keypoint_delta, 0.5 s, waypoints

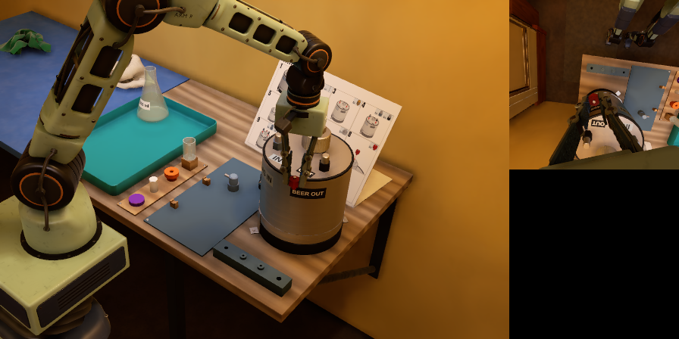R 120 746 986, 0 100 0, -97 0 25, 20. Base. Camera 1813, 3 60 80, 100 -5 0

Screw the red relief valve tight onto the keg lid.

R527437574482500527514500474 B500500500
